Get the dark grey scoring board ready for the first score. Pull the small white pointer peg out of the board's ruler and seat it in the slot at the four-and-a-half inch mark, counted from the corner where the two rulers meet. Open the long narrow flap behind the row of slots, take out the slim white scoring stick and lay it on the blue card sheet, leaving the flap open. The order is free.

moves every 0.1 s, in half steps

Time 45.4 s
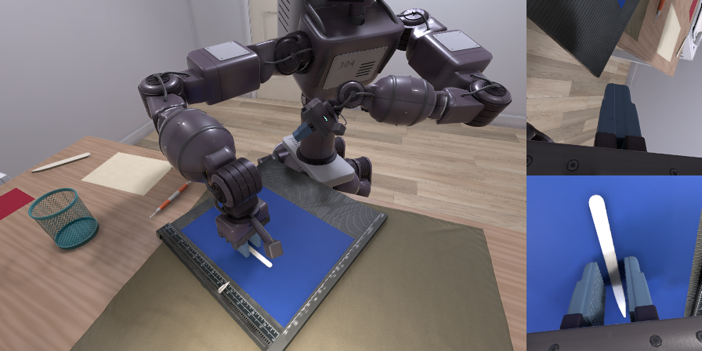C539 R483618334499600499429499430022e434562405 L516601413420557484441420513000e639584414

R503442501
R504426505500500500540
R509420509500500500540
R513422514500500500540
R518428516502500499540e500460504
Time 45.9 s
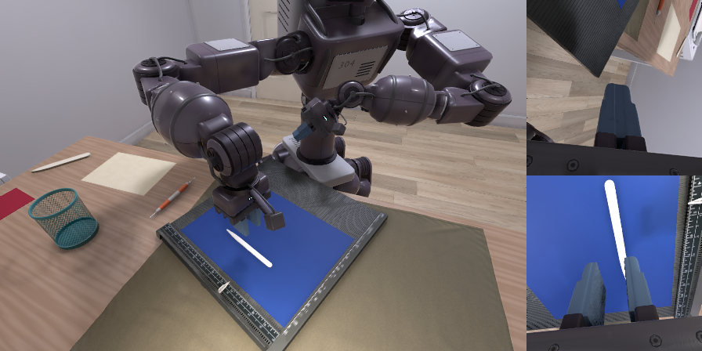C539 R485601336499600499429499430024e434553406 L515601413420557484441420513000e639584414

R516442515502500499540e500468504
R512462512500500500540e501480502
R508480507500500500540e501486502
R503494503e502492499
Re500500500
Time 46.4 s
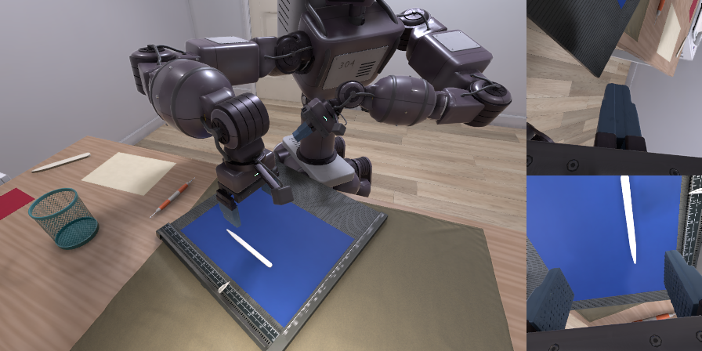C539 R487592339499600499429499430094e434547407 L516601413420557484441420513000e639584414

hold
hold
hold
hold
hold
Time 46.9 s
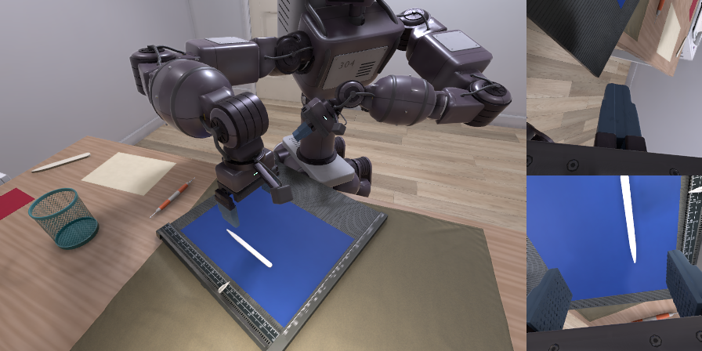C539 R487592339499600500429499430093e434548407 L516601413420557484441420513000e639584414

hold
hold
hold
L506488499500500500540
L515474500500500500540
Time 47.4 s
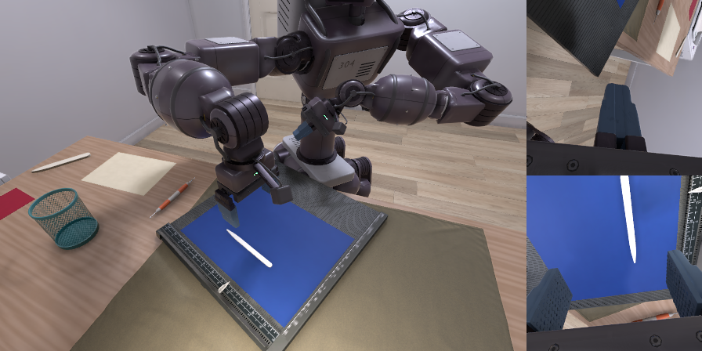C539 R487592339499600500429499430093e434548407 L516600413420557484441420513000e639584414

L526456499500500500540
L531448501500500500540e529458495
L526456499500500500540
L517472499500500500540
L506488499500500500540
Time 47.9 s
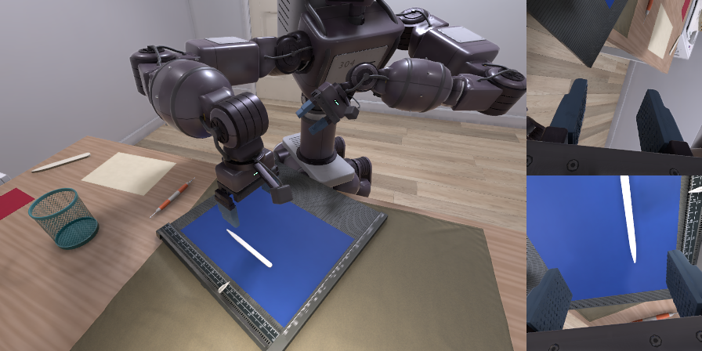C539 R487592339499600500429499430093e434548407 L522590413420557484441420513058e645576414

L504494498500500500540
L500500500500500500529
L500500500
hold
hold
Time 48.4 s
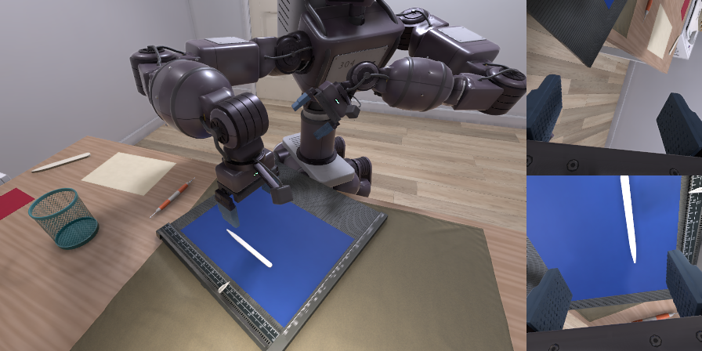C539 R487592339499600500429499430093e434548407 L522590413420557484441420513094e645576414

hold
hold
hold
hold
hold
